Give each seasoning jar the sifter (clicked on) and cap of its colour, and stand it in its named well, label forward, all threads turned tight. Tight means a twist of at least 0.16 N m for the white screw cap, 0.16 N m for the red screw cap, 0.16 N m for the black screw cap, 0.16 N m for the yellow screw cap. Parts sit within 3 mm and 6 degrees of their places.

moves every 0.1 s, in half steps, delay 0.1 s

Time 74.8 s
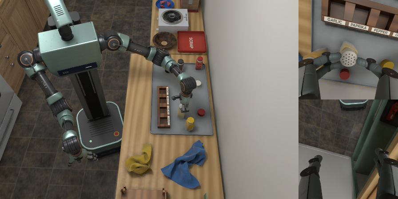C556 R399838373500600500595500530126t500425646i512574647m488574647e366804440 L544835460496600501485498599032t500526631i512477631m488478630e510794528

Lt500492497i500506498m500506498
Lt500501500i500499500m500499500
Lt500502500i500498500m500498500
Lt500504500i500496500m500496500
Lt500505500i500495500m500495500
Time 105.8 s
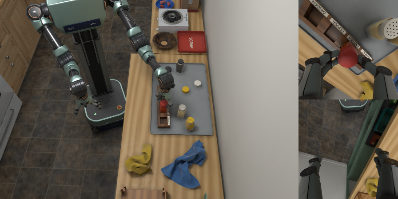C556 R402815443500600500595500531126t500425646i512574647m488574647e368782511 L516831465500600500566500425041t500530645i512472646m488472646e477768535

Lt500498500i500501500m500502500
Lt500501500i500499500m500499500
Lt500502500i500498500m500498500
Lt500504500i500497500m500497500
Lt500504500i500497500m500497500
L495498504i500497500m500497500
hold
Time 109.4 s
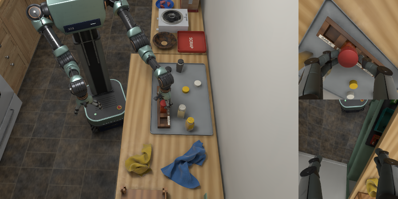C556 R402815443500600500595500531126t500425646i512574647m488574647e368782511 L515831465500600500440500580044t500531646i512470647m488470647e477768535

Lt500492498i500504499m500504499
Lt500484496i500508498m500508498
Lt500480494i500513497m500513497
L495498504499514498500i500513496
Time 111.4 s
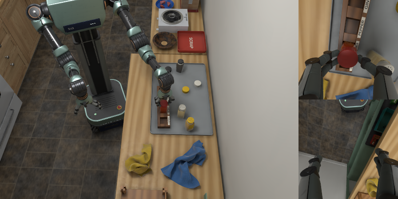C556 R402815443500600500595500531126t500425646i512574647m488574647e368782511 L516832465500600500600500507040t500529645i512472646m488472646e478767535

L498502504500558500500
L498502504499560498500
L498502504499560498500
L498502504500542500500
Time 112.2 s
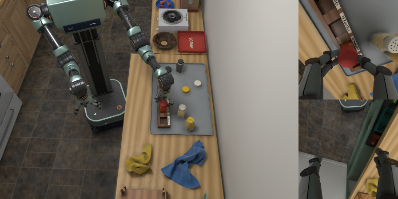C556 R402815443500600500595500531126t500425646i512574647m488574647e368782511 L516832464500600500587500451040t500529645i512471646m488472646e478767535

L498498504500486500500
L498496504500470500500
L498496504500476500500
L495496504500490500500
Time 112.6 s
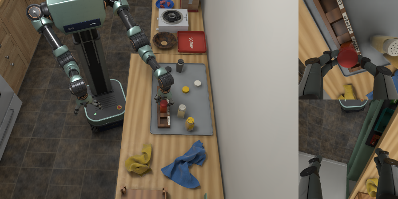C556 R402815443500600500595500531126t500425646i512574647m488574647e368782511 L516832464500600500592500460040t500529645i512471646m488472646e477766534

hold
hold
hold
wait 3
L494494505
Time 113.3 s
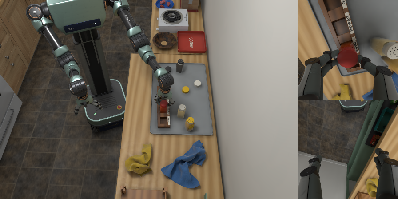C556 R402815443500600500595500531126t500425646i512574647m488574647e368782511 L516832464500600500593500464040t500529645i512471646m488472646e477767534

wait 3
Lt500491498i500508499m500507499
Lt500500499i500501500m500501500
Lt500501500i500499500m500499500
Lt500502500i500497500m500497500
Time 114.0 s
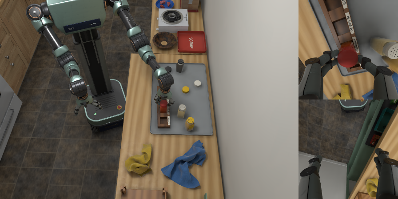C556 R402815443500600500595500531126t500425646i512574647m488574647e368782511 L515832464500600501593500464042t500531645i512471647m488471646e477767535

Lt500503500i500496500m500496500
Lt500507500i500493500m500493500
hold
Li500496500
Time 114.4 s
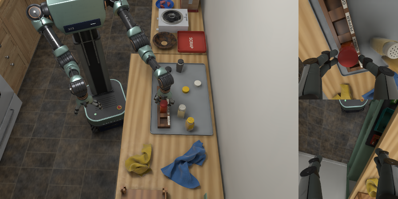C556 R402815443500600500595500531126t500425646i512574647m488574647e368782511 L515832464500600500593500464052t500535645i512465647m488466646e477767535

hold
hold
L497490505
L497478505
L497468505
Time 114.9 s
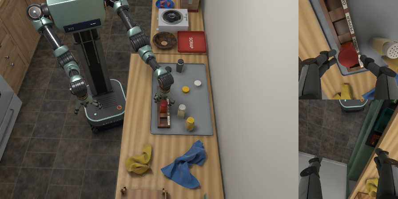C556 R402815443500600500595500531126t500425646i512574647m488574647e368782511 L515831465500600500593500464058t500538645i512463647m488464646e477767535

L499464508499498498500
L507468517499488498500
L518476535500476500500
L532486555501458502500
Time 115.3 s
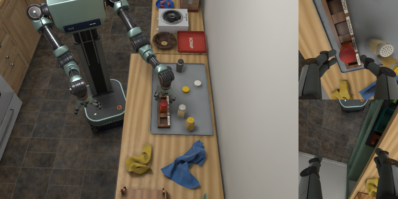C556 R402815443500600500595500531126t500425646i512574647m488574647e368782511 L517825466501600500595499469058t500538645i512463647m488464646e478770537

L545492575500436500500
L555494590500416500500
L556496592500408500500
L556496592500404500500
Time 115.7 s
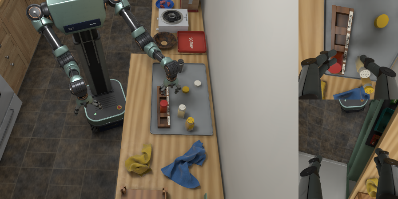C556 R402815443500600500595500531126t500425646i512574647m488574647e368782511 L527823482500600500599500517058t500538645i512463647m488464646e485778548

L556498592500404500500
L551498583501418502500
L543498571501436502500
L532498555500456500500
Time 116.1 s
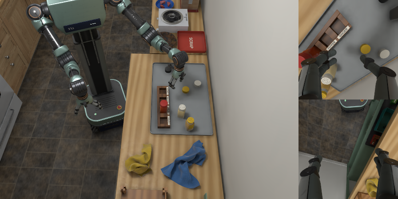C556 R402815443500600500595500531126t500425646i512574647m488574647e368782511 L538823499500600500570500571058t500538645i512463647m488464646e494782563

L520498538500472500500
L510498521500486500500
L502498509
hold
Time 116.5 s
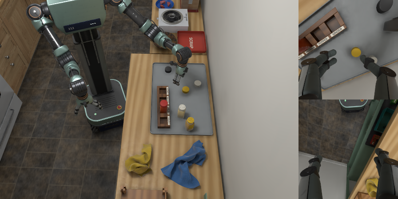C556 R402815443500600500595500531126t500425646i512574647m488574647e368782511 L543824506500600500556500583058t500538645i512463647m488464646e499782570

hold
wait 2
L497498500
hold
hold
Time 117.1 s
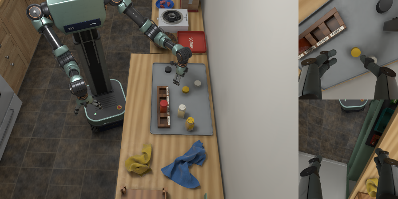C556 R402815443500600500595500531126t500425646i512574647m488574647e368782511 L543824506500600500556500583058t500538645i512463647m488464646e499782570

hold
B501500499
B508499494
B521497485
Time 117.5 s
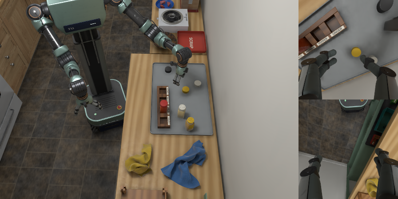C556 R402815443500600500595500531126t500425646i512574647m488574647e368782510 L543824505500600500557500582058t500538645i512463647m488464646e499782570

B535495475
B542493470
B541494471
B532495477
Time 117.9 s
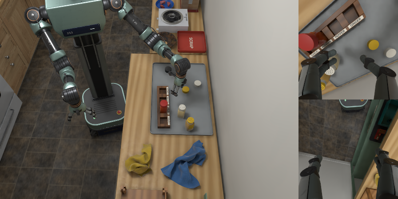C556 R393815427500600500597500524126t500425646i512574647m488574647e365781499 L538824480500600500562500578058t500538645i512463647m488464646e498782550

B517498487
hold
hold
hold
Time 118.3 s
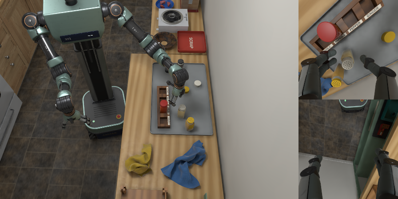C556 R389815420500600500598500521126t500425646i512574647m488574647e362782492 L535824468500600500565500576058t500538645i512463647m488464646e499782537

hold
hold
hold
hold
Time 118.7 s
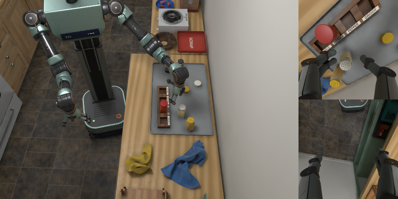C556 R389816420500600500598500521126t500425646i512574647m488574647e362781492 L535824468500600500565500576058t500538645i512463647m488464646e498782537

hold
hold
hold
L504502507500494500500
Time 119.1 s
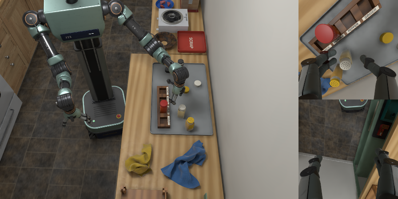C556 R389815421500600500598500521126t500425646i512574647m488574647e362782492 L536824469500600500565500576058t500538645i512463647m488464646e498782537

L512506516500486500500
L527512540500472500500
L541518559500456500500
L554526577500436500500
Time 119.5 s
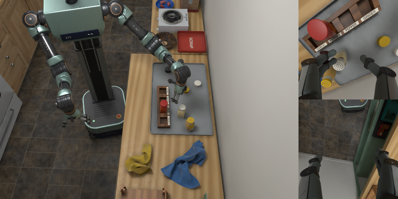C556 R389815420500600500598500521126t500425646i512574647m488574647e362782491 L540826474500600500553500585058t500538645i512463647m488464646e500782541

L560530583500420500500
L561530585500410500500
L560530581500406500500
L559528579502406499500
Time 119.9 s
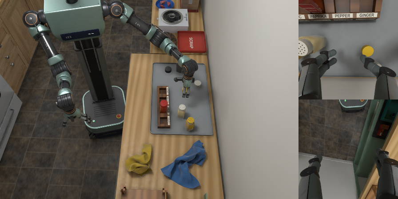C556 R389815421500600500598500521126t500425646i512574647m488574647e362782492 L552833490499600500499500600058t500538645i512463647m488464646e507779555

L558528582502408499500
L558528582499410498500
L558528582499412498500
L556526576500420500500
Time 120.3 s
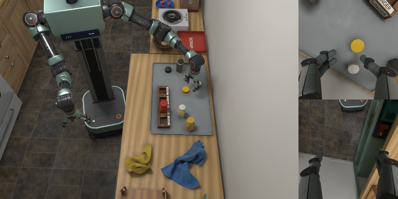C556 R389815420500600500598500521126t500425646i512574647m488574647e362782491 L565839506500600500439500579058t500538645i512463647m488464646e512774565

L549522568500434500500
L537518555500452500500
L530514546502466499500
L519508531500478497500
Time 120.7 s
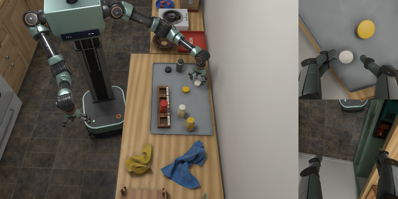C556 R389815421500600500598500521126t500425646i512574647m488574647e362782491 L575844519499600500411499545058t500538645i512463647m488464646e514771569

L511504519500488497500
L502500511
L498498504500498500500
hold
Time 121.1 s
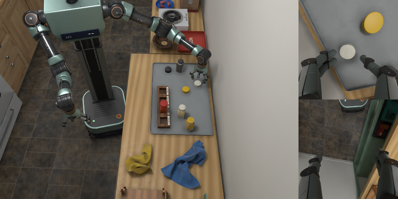C556 R389815421500600500598500521126t500425646i512574647m488574647e362782491 L578846523500600500408500538058t500538645i512463647m488464646e514771569

hold
hold
hold
L496496501
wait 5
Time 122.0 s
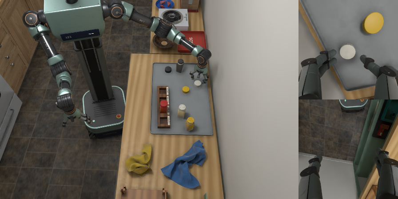C556 R389815421500600500598500521126t500425646i512574647m488574647e362782491 L578846522500600500407500538058t500538645i512463647m488464646e514771568

hold
L496504501
L496512501
L496522501
L496526501
L496528501
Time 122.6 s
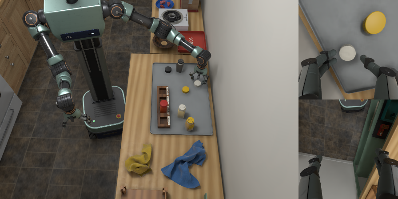C556 R389815421500600500598500521126t500425646i512574647m488574647e362782491 L578849522500600500407500538058t500538645i512463647m488464646e514772567

L497524503
L497516503
L497510503
L497504503
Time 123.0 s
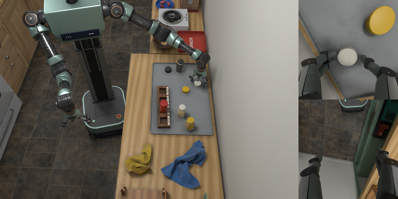C556 R389815420500600500598500521126t500425646i512574647m488574647e362782491 L578854522500600500407500538058t500538645i512463647m488464646e512774563

hold
hold
L496496501t500496500i500504500m500504500
Lt500495500i500505500m500505500
Lt500495500i500505500m500505500
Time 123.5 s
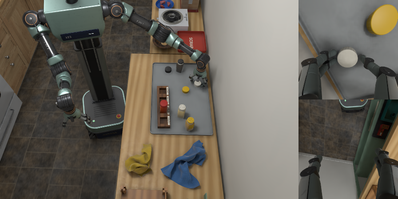C556 R389815421500600500598500521126t500425646i512574647m488574647e362782491 L578855522500600500407500538055t500537645i512464647m488465646e512774562

Lt500495500i500505500m500505500
Lt500495500i500505500m500505500
Lt500495500i500505500m500505500
Lt500499500i500505500m500500501
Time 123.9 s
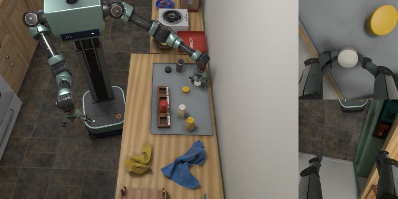C556 R389815421500600500598500521126t500425646i512574647m488574647e362782491 L578855522500600500407500538043t500531646i512470647m488470647e512774562

Lt500496499i500503499m500503499
Lt500487497i500509498m500509498
Lt500479494i500515496m500516496
L497494503t500477492i500517495m500517495
L497482503i500518495m500518495
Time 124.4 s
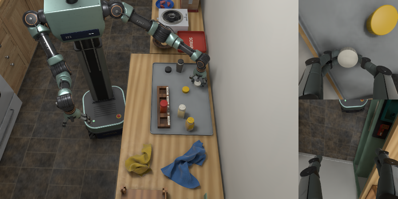C556 R389815421500600500598500521126t500425646i512574647m488574647e362782491 L578855522500600500407500538040t500529645i512472647m488471646e512774562

L494468500
L481460482500496500500
L467456460500490500500
L451450432500484500500
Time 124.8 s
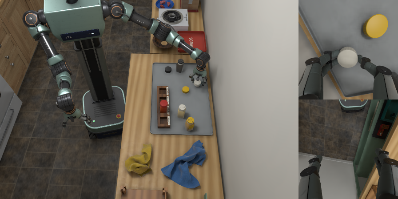C556 R389815421500600500598500521126t500425646i512574647m488574647e362782491 L576850519500600500407500536040t500528645i512472647m488471646e513773565

L439444412500478500500
L430444399500472500500
L428444396498468501500
L426444394498468501500
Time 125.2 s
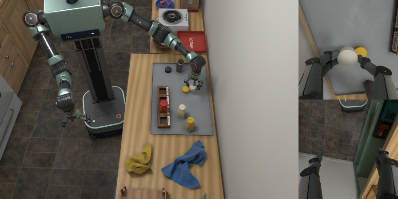C556 R389815420500600500598500521126t500425646i512574647m488574647e362782491 L564839501500600500402500520040t500528645i512472647m488471646e511775562

L429446400500470500500
L431450403500472500500
L439456412500476500500
L451464429500482500500
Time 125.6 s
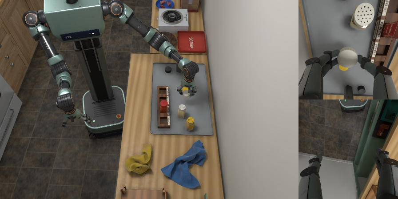C556 R389815420500600500598500521126t500425646i512574647m488574647e362782491 L550829480500600500400500499040t500528645i512472647m488471646e506779548

L460470445500488500500
L471480464
L480486480500496500500
L491492492
